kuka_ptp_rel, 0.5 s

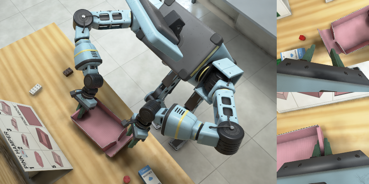R joints 137 30 -116 104 -123 56 83, 631 -117 826, 61 9 -79, 12 -99 -2, 10. L joints 151 48 -108 119 -96 70 42, 536 187 933, 44 -9 -89, -48 -86 -15, 52. Torso joints 303. Base. Camera 828 610 2146, -33 -41 -85, -78 62 0

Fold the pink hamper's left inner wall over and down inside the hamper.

R: PTP_REL {A1 -0.07, A2 0.01, A3 -0.03, A4 -0.03, A5 -0.06, A6 -0.06, A7 0.02}
R: GRIP(7.9)
L: PTP_REL {A1 -4.52, A2 4.86, A3 -1.16, A4 7.22, A5 -17.21, A6 1.42, A7 25.34}
